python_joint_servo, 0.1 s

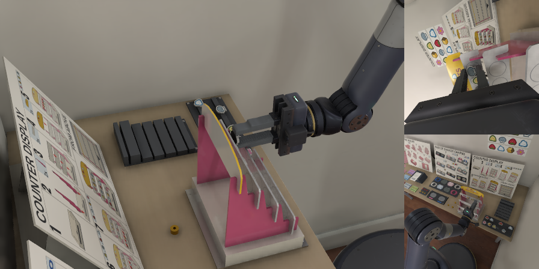R joints 6 50 113 -15 -70 94, 610 -7 160, 99 13 -6, -6 0 -100, 22. Torso joints 495. Base. Camera 827 705 788, -15 -75 -65, -98 18 3
arm.servo_j([0.111, 0.875, 1.969, -0.258, -1.227, 1.649])
arm.gripper.move(0.022)
torso.move(0.495)
base.move(0.000, 0.000, 0.000)

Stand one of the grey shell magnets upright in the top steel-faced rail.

arm.servo_j([0.110, 0.876, 1.961, -0.258, -1.220, 1.650])
arm.gripper.move(0.018)
